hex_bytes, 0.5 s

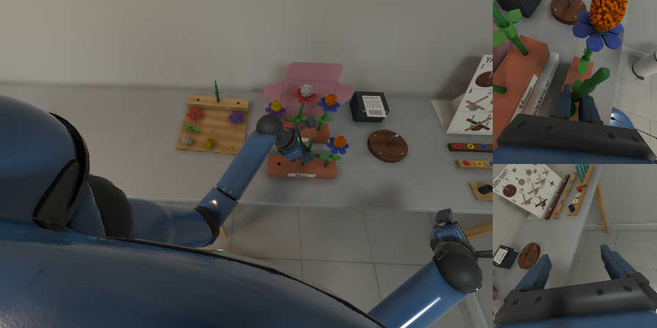R 562 642 157, 65 57 49, 39 30 -87, 94. L 208 688 425, 64 76 8, 12 0 -99, 19. Base. Camera 1604, 0 87 49, 100 0 0

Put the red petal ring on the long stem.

800800800800800800000802801805800800800A11800800800
